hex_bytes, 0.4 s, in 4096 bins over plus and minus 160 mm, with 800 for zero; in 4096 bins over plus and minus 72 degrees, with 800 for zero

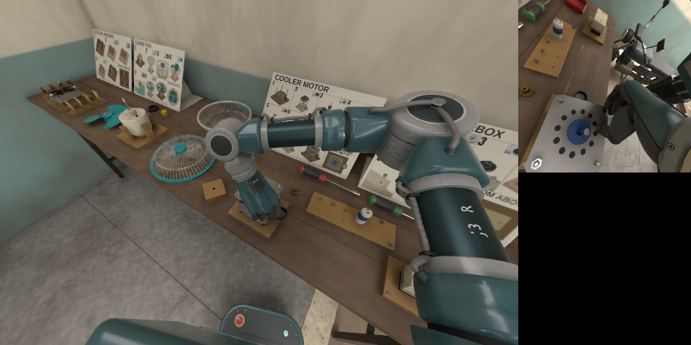R 11 437 244, -3 99 11, 68 11 -73, 6, tips 17 32 106, 18 63 108, 6 44 74, -10 40 66, -21 39 59. Base. Camera 554, 0 76 65, 100 0 0

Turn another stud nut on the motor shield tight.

8027F8806801800895FFF8008268008117AF805800800800800800800800800800800800800
